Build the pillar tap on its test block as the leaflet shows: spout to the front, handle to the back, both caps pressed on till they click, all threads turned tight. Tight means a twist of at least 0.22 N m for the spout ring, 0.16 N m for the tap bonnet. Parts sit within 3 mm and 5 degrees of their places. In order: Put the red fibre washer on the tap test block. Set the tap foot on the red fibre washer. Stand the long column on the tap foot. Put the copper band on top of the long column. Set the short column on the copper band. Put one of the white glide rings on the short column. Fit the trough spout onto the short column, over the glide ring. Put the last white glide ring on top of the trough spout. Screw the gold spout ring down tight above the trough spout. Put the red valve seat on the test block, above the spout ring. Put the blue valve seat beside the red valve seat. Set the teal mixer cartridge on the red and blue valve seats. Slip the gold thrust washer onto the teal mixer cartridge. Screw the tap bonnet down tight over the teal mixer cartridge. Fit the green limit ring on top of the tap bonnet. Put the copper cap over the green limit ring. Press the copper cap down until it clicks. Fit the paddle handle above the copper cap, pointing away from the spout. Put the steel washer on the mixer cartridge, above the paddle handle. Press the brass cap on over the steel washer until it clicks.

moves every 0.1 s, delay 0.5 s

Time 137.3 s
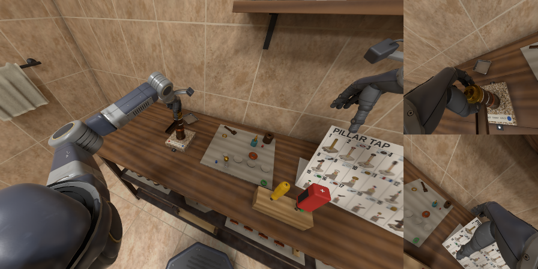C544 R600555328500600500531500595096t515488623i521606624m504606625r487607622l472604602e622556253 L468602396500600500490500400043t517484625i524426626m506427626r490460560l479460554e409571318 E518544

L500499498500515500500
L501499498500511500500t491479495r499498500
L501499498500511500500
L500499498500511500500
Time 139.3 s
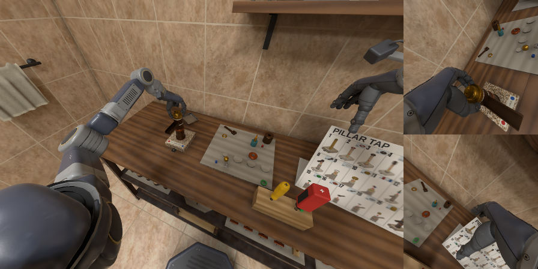C544 R600556328500600500531500595096t515488623i521606624m504606625r487607622l472604602e622556253 L468603396500600500415500448042t516483624i524426626m505427625r490457556l478458551e411575319 E518544

Lt499503500i500497500m500497500
Lt499504500i500497500m500497500
L500499499t499505500i500494500m500492500r500501502l500501501
Lt499502500i500496500m501494500r500502506l501502505
Lr500501505l500501504
Lr500501503l500501503
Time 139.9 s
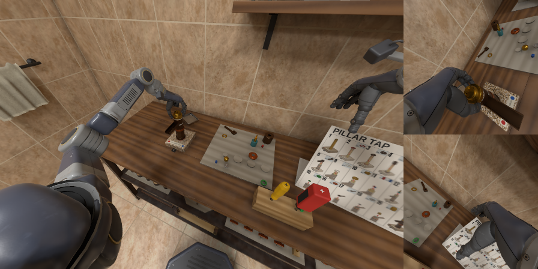C544 R600556328500600500531500595096t515488623i521606624m504606625r487607622l472604602e622556253 L468603396500600500414500448046t517485625i524423626m505425626r490457556l478458551e411575319 E518544

Lr500500502l500500502
Lr500500502
Lr500500502l501500502
Lr500500502
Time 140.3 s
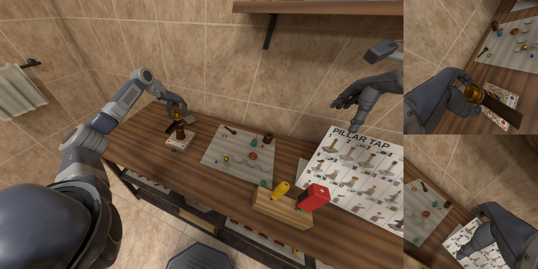C544 R600556328500600500531500595096t515488623i521606624m504606625r487607622l472604602e622556253 L468603396500600500414500449056t515490625i524418626m505418626r490459558l478460553e412575319 E518544

Lr500500502l500500502
Lr500500502l500500502
L498493499
L496484499500499500500r500501501
L487480500500495500500
L474481501500490500500
L466482502500486500500e485490490
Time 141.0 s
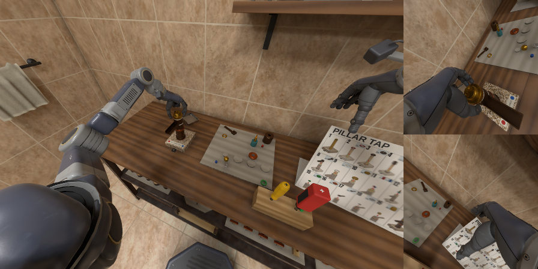C544 R600556328500600500531500595096t515488623i521606624m504606625r487607622l472604602e622556253 L468603396500600500414500449056t515489625i524418626m506417626r490459564l478461558e412575319 E518544

L465484503500485500500e486489491
L471487503500488500500e491492494
L479491502500491500500e494496495
L489494501501495500500e496496497
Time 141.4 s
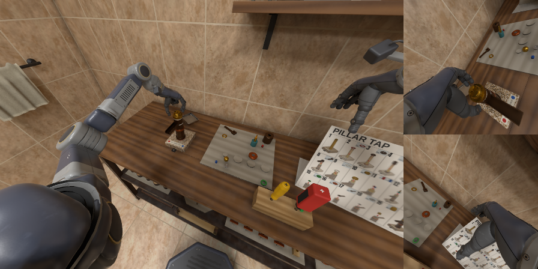C544 R600556328500600500531500595096t515488623i521606624m504606625r487607622l472604602e622556253 L465597396500600500416500446056t515489625i524418626m506417626r490460566l478461559e411572319 E518544

Le499498499
L500499498
L500500498
hold
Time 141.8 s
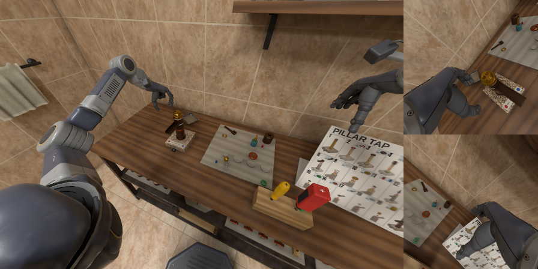C544 R600555328500600500531500595096t515488623i521606624m504606625r487607622l472604602e622556253 L451590398500600500428500430056t515489625i524418626m506417626r490460566l478461559e405568315 E518544

B500500496
B500499487
B501497475
B501496464
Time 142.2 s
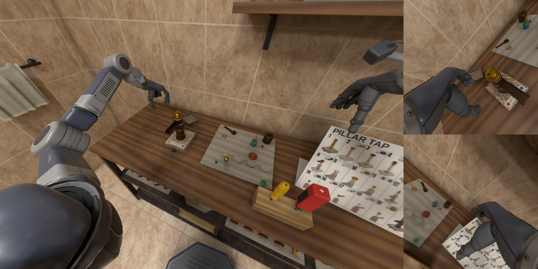C544 R600556328500600500532500595096t515488623i521606624m504606625r487607622l472604602e622557253 L448589398500600501432501427056t515489625i524418626m506417626r490460566l478461559e403568314 E518544

B501496454
B501495445
B501494437
B501493431
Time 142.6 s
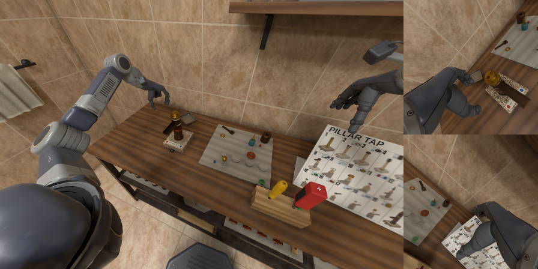C544 R600556328500600500531500595096t515488623i521606624m504606625r487607622l472604602e622557254 L448590398501600501431501427056t515489625i524418626m506417626r490460566l478461559e403568313 E518544

B502493427
B502493425
B501492424
B501492426
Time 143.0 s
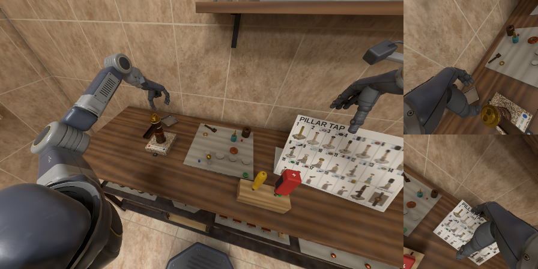C544 R600556328500600500532500595096t515488623i521606624m504606625r487607622l472604602e621557256 L448590398501600501431501427056t515489625i524418626m506417626r490460566l478461559e401568312 E518544

B501493429
B501494434
B501494440
B502495448
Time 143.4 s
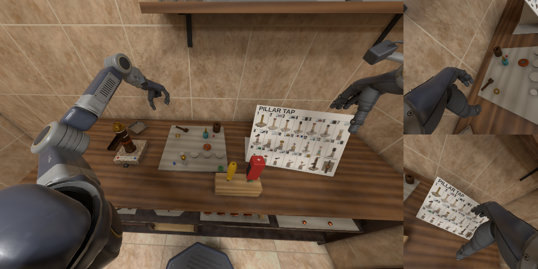C544 R600556328500600500532500595096t515488623i521606624m504606625r487607622l472604602e622557253 L448590398500600501431501427056t515489625i524418626m506417626r490460566l478461559e403568314 E518544

B501496458
B501497469
B500498480
B500499491
